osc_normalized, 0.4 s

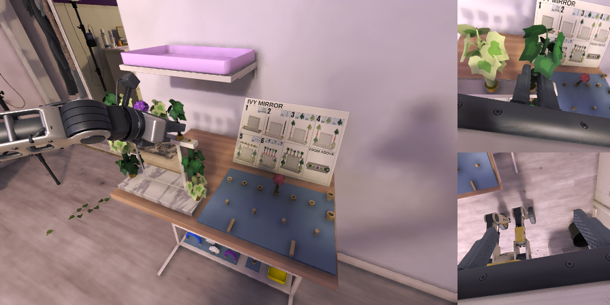R 387 -301 413, 0 0 -100, 0 -100 0, 110. L 493 316 286, 88 -18 -43, -21 -98 -1, 11. Base. Head 21 35. Camera 122 32 516, 77 29 -57, 36 -93 0

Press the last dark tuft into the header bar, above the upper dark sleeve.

[0.000, 0.000, 0.000, 0.000, 0.000, 0.000, -1.00, 0.000, 0.006, -0.107, 0.005, 0.045, 0.006, 0.88, 0.000, 0.000, 0.000, 0.000, 0.000]
